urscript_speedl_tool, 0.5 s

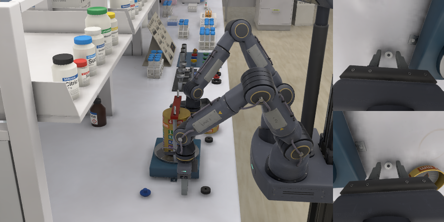R 105 923 1686, 0 100 0, 10 0 100, 43. L 56 923 1307, 0 100 0, 10 0 99, 42. Base. Camera 937, 0 43 90, 100 1 0

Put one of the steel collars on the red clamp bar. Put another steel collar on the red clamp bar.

speedl(in_tool([0.001, 0.000, -0.003, 0.00, 0.00, 0.00]), a=5) # right
rq_move(226) # right
speedl(in_tool([0.000, 0.000, -0.001, 0.00, 0.00, 0.00]), a=5) # left
rq_move(226) # left
set_base([0.000, 0.000, 0.000])
